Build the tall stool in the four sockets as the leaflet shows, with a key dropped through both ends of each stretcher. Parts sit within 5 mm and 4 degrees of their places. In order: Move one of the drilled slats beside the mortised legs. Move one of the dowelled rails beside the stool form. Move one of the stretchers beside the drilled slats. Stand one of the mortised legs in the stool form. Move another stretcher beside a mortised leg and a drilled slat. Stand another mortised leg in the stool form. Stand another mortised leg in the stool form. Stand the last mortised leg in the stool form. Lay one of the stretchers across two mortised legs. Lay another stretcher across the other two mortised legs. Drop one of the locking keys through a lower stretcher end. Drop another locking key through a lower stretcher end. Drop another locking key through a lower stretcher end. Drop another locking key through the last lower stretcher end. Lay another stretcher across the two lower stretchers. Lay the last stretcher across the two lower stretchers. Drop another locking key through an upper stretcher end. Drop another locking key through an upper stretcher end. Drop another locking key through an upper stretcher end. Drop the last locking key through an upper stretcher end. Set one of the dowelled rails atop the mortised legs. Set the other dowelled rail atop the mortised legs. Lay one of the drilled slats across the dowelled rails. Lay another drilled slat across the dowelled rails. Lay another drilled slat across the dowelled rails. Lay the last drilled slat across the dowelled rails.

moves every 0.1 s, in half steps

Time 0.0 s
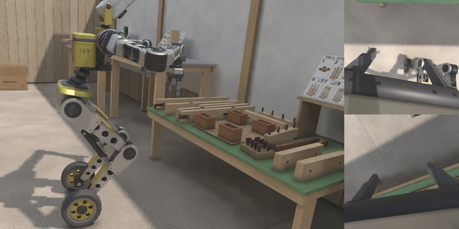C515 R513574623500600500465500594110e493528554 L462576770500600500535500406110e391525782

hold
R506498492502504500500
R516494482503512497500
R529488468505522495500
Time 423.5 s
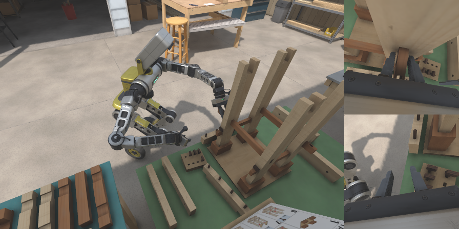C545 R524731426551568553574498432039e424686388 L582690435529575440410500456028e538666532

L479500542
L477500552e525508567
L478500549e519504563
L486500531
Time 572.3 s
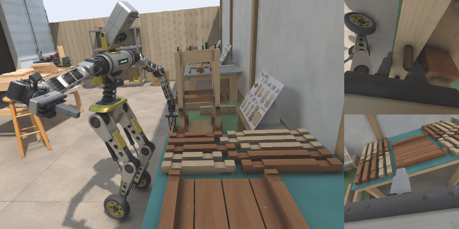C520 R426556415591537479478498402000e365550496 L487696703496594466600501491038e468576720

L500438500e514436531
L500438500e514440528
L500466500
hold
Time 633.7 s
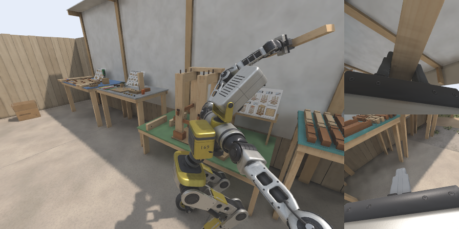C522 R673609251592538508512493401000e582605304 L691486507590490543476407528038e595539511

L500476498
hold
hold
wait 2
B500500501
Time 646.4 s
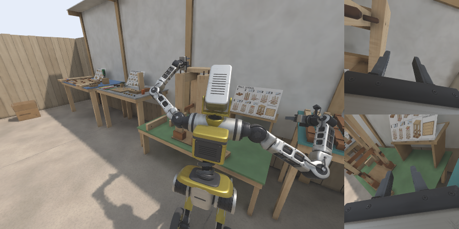C522 R696607480484534593597523509040e667633386 L535517600554495584496400496052e466567517

R400524547499466510500
R400524545499466510500
R401524541499466510500
R399522535497464510500
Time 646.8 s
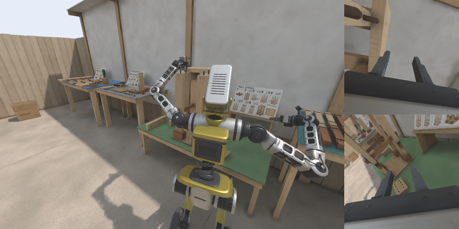C522 R674612489459532585590530532040e668633388 L535517600554495584496400496052e466567517

R399520531497464510500
R398518526497466512500e515484513
R396518520497466512500e515484513
R396516516497466512500
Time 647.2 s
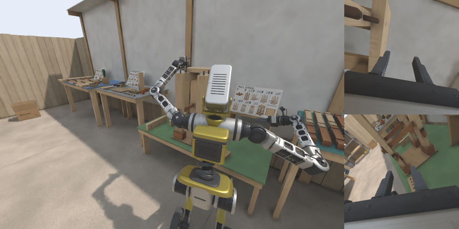C522 R652616494436530571576538553040e671630391 L535517600554495584496400496052e466567517

R395514510499466514500
R393514506499468514500
R392512502499468514500
R392512498499468514500
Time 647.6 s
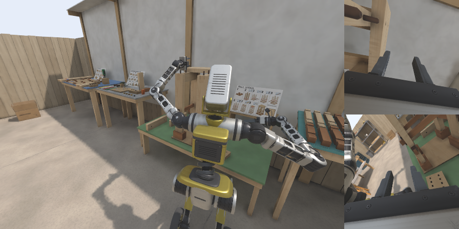C522 R632619495420524555559545567040e674630397 L535517600554495584496400496052e466567517

R392512494499470514500
R394514490499472514500
R395514488499472516500
R395516486501472516500
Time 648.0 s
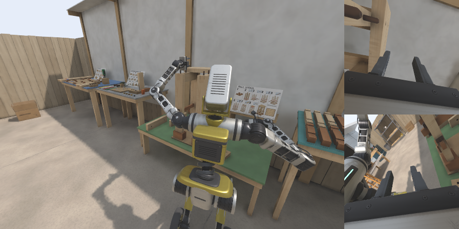C522 R606622493407513533535551578040e673638407 L535517600554495584496400496052e466567517

R395518482503474516500
R397518480503476516500
R399518480503476516500
R399520478503474514500
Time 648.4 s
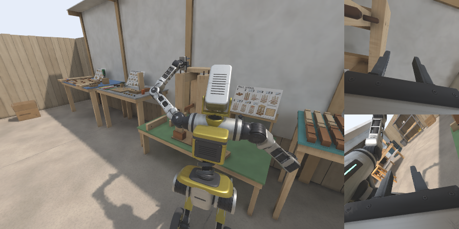C522 R583626488401501515513553584040e665650417 L535517600554495584496400496052e466567517

R399520478503474514500
R403520479503476514500
R419518482503480512500
R439516485503486508500
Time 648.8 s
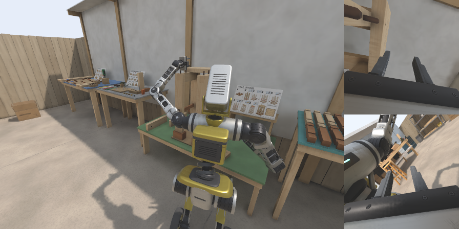C522 R564629484400491498494551586040e654660426 L535517600554495584496400496052e466567517

R467510491
R490504497500498500500
hold
hold
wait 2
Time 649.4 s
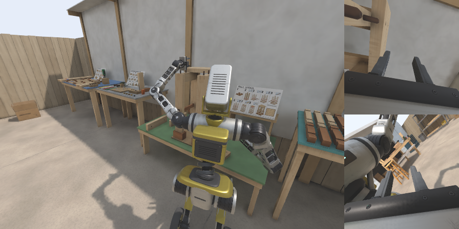C522 R562630483401490496492551586040e651662428 L535517600554494584496400496052e466567517

R502500502
hold
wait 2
B500500501
B500500506
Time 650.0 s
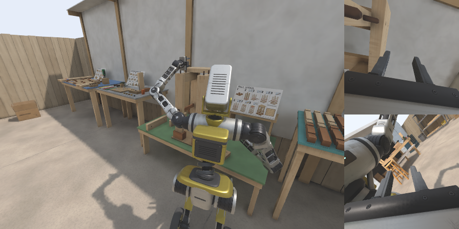C522 R562630483401491496492551586040e651662428 L535517600554494584496400496052e466567517

B500500513
B500500520
B500500527
B500500533
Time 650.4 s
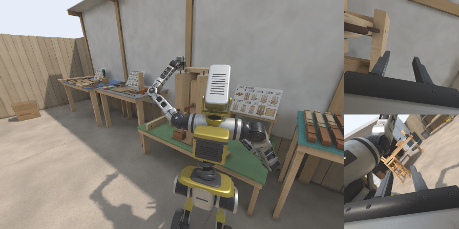C522 R559630484401490490487551585040e651662434 L526517599549494587496400496052e461567512

L498500500 B500500540
B500500546
B500500552
B500500557
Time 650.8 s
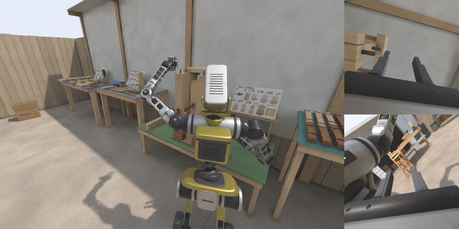C522 R552630484403490477475551583040e650662447 L503517593537494593497400495052e451567499

L498500498 B500500562
R498500500 B500500566
B500500570
B500500574
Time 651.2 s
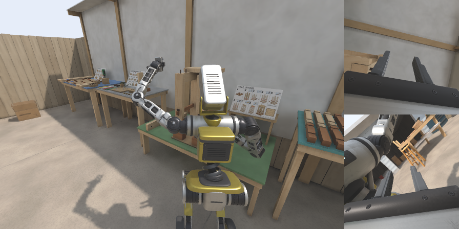C522 R541630483410490459460551576040e645662465 L472517580518494598498400495052e439568477

B500500578
L498500500500498500500 B500500580
B500500582
B500500584
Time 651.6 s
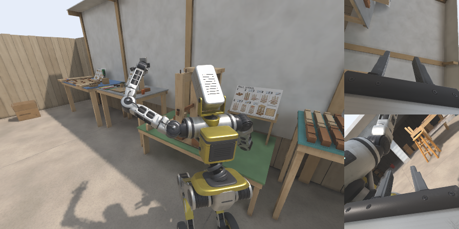C522 R531630479420490441445551566040e634662486 L443517560497494600499400494052e432568449

B500500585
B500500585
B500500585
B500500584
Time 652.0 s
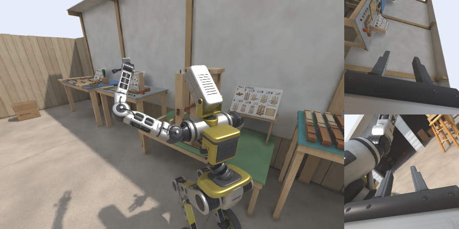C522 R518630471440490420428551548040e617662505 L411517523468494595501400494052e431568417

B500500583
B500500581
B500500578
B500500575
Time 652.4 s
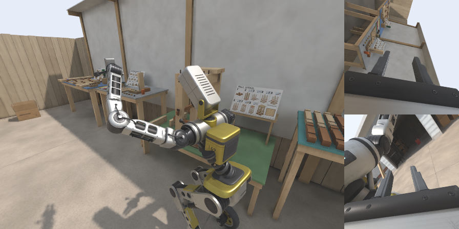C522 R510630461461490408419551529040e598662518 L393517486446494584502400495052e438568388

B500500572
B500500569
L500500502 B500500564
B500500559
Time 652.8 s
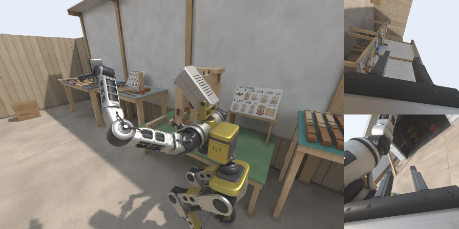C522 R505630452479490403415551513040e579662526 L386517456432494573503400495052e450567365

B500500554
B500500548
B500500542
L500500502 B500500536
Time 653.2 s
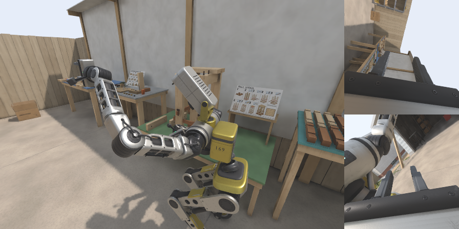C522 R502630444496490401414551499040e565662528 L384517427420494560504400496052e461567351

B500500530
R500500502 L500500502 B500500523
L500500502 B500500516
L500500504500502500500 B500500509
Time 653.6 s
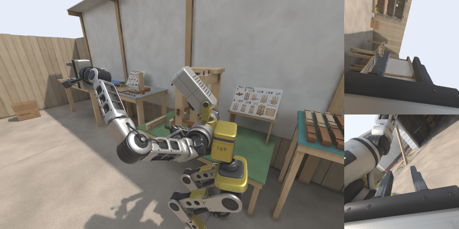C522 R501630440503490401414550492040e557662529 L385517415416494554504400496052e467567344

hold
B504500499
B509500497
B515500495
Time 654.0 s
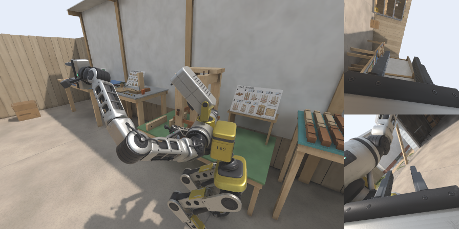C522 R500630441503491401414550492040e556662530 L383517415416494555504400496052e465567345

B520500493
B525500492
B530500491
L500500500 B535499489
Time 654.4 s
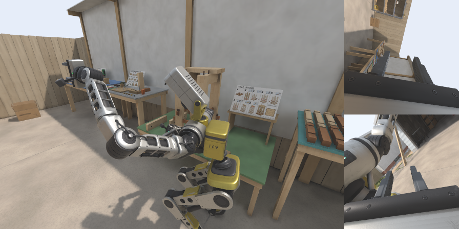C522 R491630446501491400414550494040e549662534 L374517424418494557504400496052e454567351

B540499487
B544499485
B548500484
B552500483
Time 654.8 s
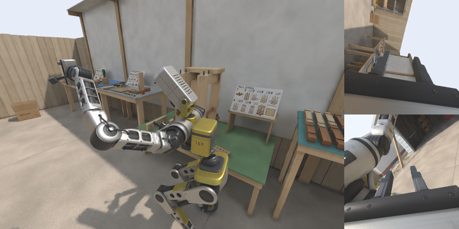C522 R474630457497491401414550498040e536662542 L357517440420494560504400496052e434567364

B556499482
B560499481
L500500502 B563499479
B565499478
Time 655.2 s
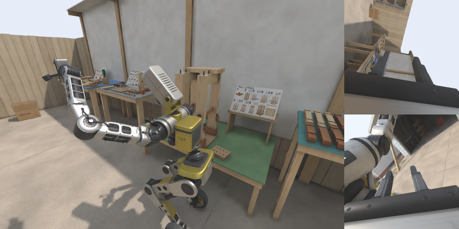C522 R453630473491491401414551503040e520662554 L334517462424494565503400496052e407567382

B568498478
B570498478
B572498477
B573499476
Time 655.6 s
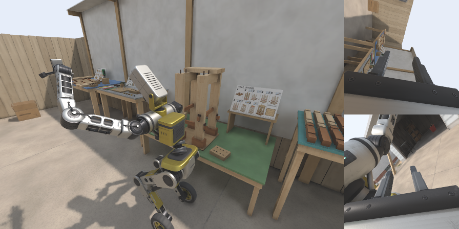C522 R432630490485491402414551508040e501662569 L313517487428495569503400495052e377567406

B574499475
B575498475
B575498475
L500500502 B575498476
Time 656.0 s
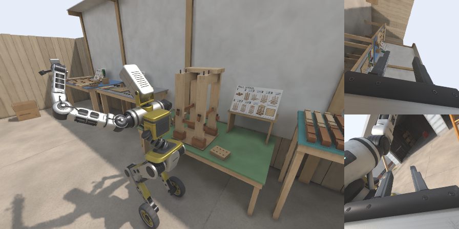C522 R405630516477490403415551515040e483662587 L286517523434495575503400495052e346567433

B574498476
B573498476
B572499476
B571499477
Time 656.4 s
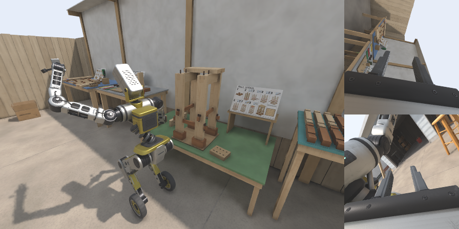C522 R383630541470491405416551521040e466662606 L265517556439494579502400495052e319567462

B569499478
B566498479
B563499479
B560499480
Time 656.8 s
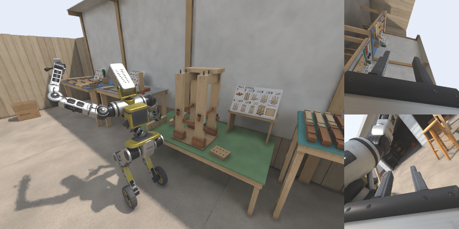C522 R365630565464490407418551527040e451662624 L248517587445495583502400495052e295567490

B557499481
L500500498 B553499483
B549499484
B545499485
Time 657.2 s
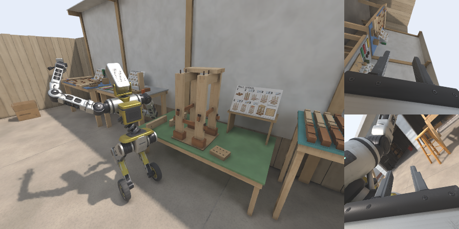C522 R351630585459491409420551531040e441662639 L235517613449494586502400495052e278567514

B540500487
B536500488
B531500490
B526500492
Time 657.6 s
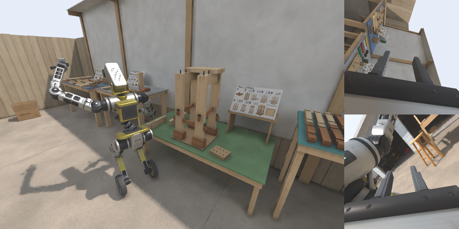C522 R342630599456490411421551534040e434662650 L228517632452495588502400495052e266567531

B521500493
B516500495
B510500496
B505500498
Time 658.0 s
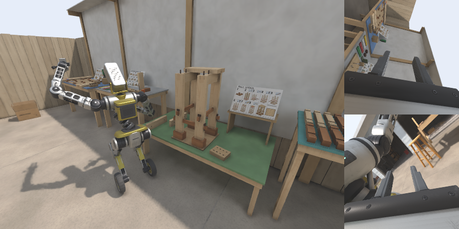C522 R338630605454490412421551535040e431662655 L224517640454495589502400495052e262567538

B501500493
B500500479
L502500502 B500500460
R502502502 B500500446
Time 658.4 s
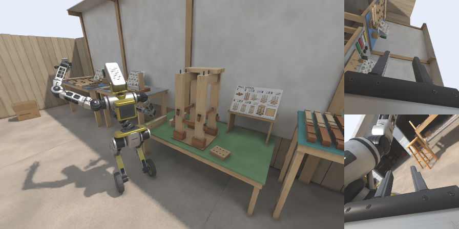C522 R340630608449491415424551540040e436662652 L229517649459494591501400494052e260567546

L502500504 B500500439
B500500440
B500500448
B500500462
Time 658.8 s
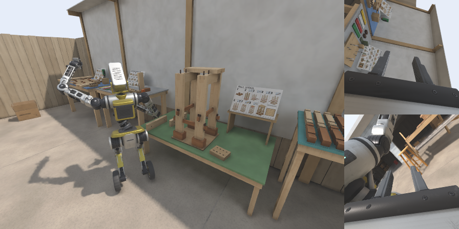C522 R348630614435490425432551553040e449662641 L245517675476495597500400494052e257567567

B500500480
L498500496
R498500498
hold
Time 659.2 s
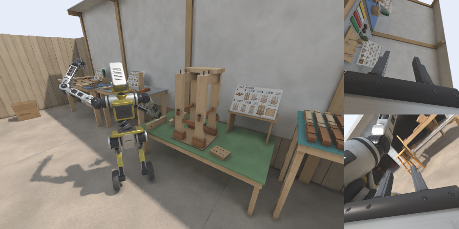C522 R349630615432491427434551555040e451662638 L248517679479494598500400494052e257567571

L500500500
hold
hold
R501506518499504492500 L500500500
R501514536497508484500
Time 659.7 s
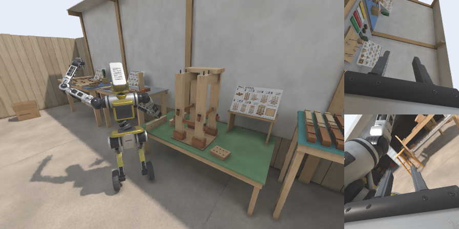C522 R349631617430493429437554556040e452661639 L248517679479494598500400494052e257567571

R504524556498514478500
R507528569496518472500
R513534573494518467500
R519536574494518467519
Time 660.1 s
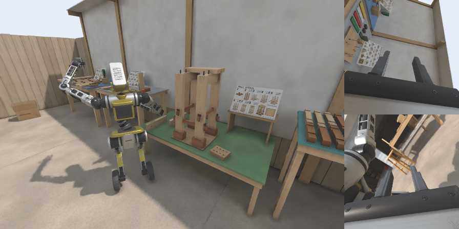C522 R351638632422506438457567561040e458656643 L248517679479494598500400494052e257567571

R527540574494520469500
R533542573494520469500
R539544571494520469500
R543546569494518469500
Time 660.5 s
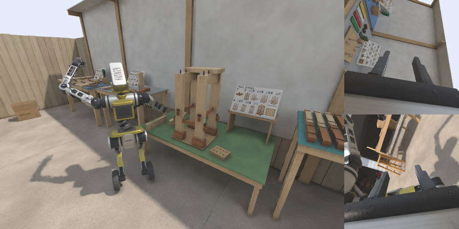C522 R357646646417520448479576562059e467648645 L248517679479494598500400494052e257567571

R549550568492520469500
R553552566492520469500
R559552565492520469500
R563552563494522469500
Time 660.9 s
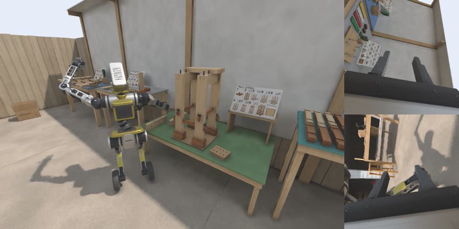C522 R370658662417539460510581558059e475640644 L248517679479494598500400494052e257567571

R568552559494522469500
R572550560492522471500
R576546558492522471500
R580544554492522471500
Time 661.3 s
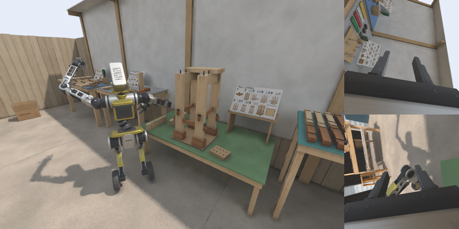C522 R384667673421553470533579551059e482632643 L248517679479494598500400494052e257567571

R582540552492524471500
R586536551494524473500
R591530547494524473500
R593524545492526473500
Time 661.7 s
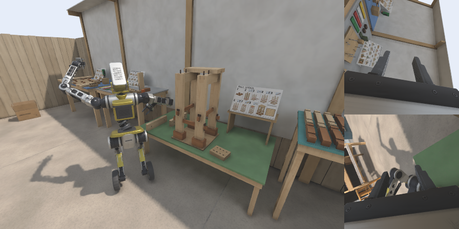C522 R405676685429568481560572537059e487624640 L248517679479494598500400494052e257567571

R593518543492526473500
R595514541494526473500
R597508539494526475500
R600504536492526475500
